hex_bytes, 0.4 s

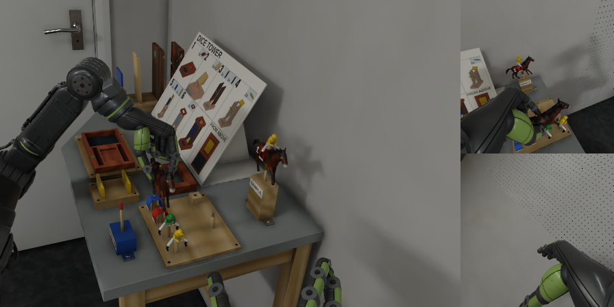R 73 347 334, 8 -14 99, 93 -34 -12, 96, tips 15 -12 123, 21 106 124, 4 106 125, -13 107 122, -28 104 102. L -88 492 725, 21 89 -42, -90 1 -43, 8, tips 15 -30 124, 15 -63 125, 7 -45 62, -10 -43 56, -22 -42 51. Camera 655, 5 51 86, 100 -10 0

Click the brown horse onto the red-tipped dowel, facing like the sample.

8037FE7FC80080080000080080080080080080080080080080080080080080080078DB2F8078068037F8FFF800800800800800800800800800800800800800800800
